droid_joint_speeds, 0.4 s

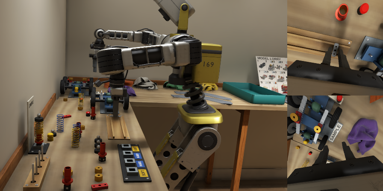R joints 112 74 -111 88 -84 90 -124, 430 -459 151, 0 0 -100, -68 -73 0, 44. L joints 82 22 -101 119 -103 82 -77, 310 34 29, 0 0 -100, 9 -100 0, 21. Torso joints 372. Base. Camera 291 1311 384, -8 -98 -21, -100 6 7

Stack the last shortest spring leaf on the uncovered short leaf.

[0.00, 0.00, 0.00, 0.00, 0.00, 0.00, 0.00, 0.60, -0.02, 0.00, -0.02, -0.01, -0.03, -0.02, 0.00, 0.81, 0.000, 0.000, 0.000, 0.000]
